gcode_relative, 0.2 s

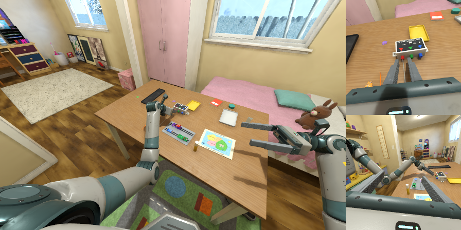R 516 -199 238, 1 100 -7, 96 -3 -28, 128. L 803 208 39, 74 -23 -63, -30 -95 1, 28. Base. Camera 136 21 615, 71 20 -67, 27 -96 0

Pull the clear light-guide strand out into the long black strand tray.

T2 G91 G1 X1.0 Y0.0 Z-2.2
